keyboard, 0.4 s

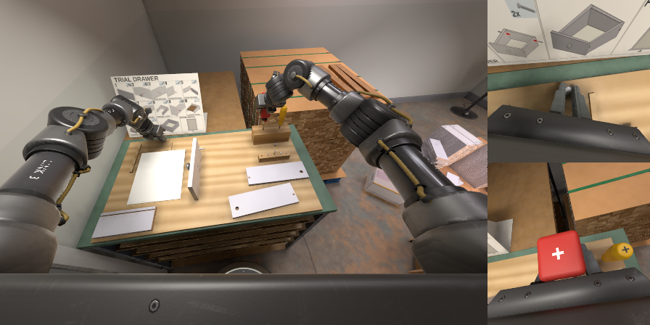R 97 432 653, -10 75 65, 99 0 14, 42. L -432 603 628, 8 93 36, 98 0 -20, 13. Base. Head 0 52. Camera 1513, 0 79 61, 100 0 0

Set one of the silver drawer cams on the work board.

R> f25 x10 L> x13
